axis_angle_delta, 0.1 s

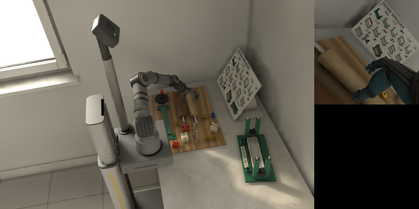R 379 422 810, 0 0 -100, 100 -2 0, 64, tips 13 1 105, 18 78 106, 3 77 105. Base. Camera 102 -1190 2283, 2 74 -67, 98 -14 -12

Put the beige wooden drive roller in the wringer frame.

position: 0.1 0.3 -2.1; rotation: -0.06 -0.03 1.00 1.0; gripper: 5.8; thumb: 0.0 0.3 -0.1; index: 0.0 -0.3 -0.1; middle: 0.0 -0.5 0.0
base: 0.0 0.0 0.0
